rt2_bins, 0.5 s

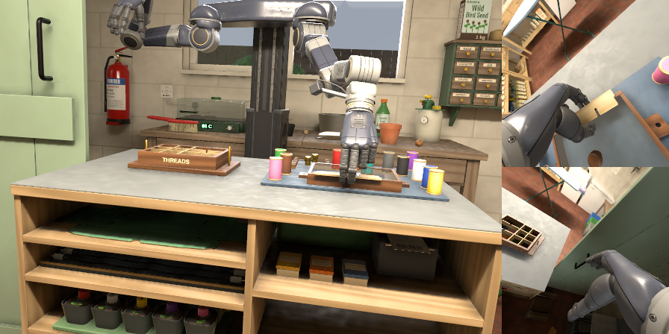R 404 -310 1280, 0 0 -100, 100 0 0, 96, tips 15 -12 123, 21 106 124, 4 106 125, -13 107 122, -28 104 102. L 639 455 941, -26 -4 -97, -95 -16 26, 36, tips 15 -23 124, 23 -73 125, 6 -74 125, -10 -41 65, -21 -39 59. Base. Camera 1576 576 1115, -92 -35 -18, -36 93 5

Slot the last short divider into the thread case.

0 128 128 128 128 128 128 0 128 128 128 128 128 128 128 128 128 128 128 128 128 128 128 126 128 135 130 110 128 182 128 125 128 128 131 128 128 131 128 128 128 127 128 128 127 128 128 128
